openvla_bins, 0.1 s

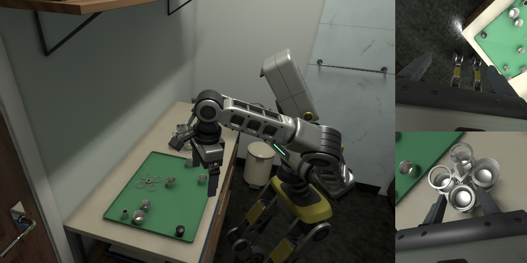R -29 -24 1502, -51 86 6, -63 -42 65, 61. L 16 120 704, -5 85 52, -33 -50 80, 110. Base. Camera 869, 5 -85 -52

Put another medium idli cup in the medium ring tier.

128 128 128 128 128 128 141 128 128 128 128 128 128 255 128 128 128
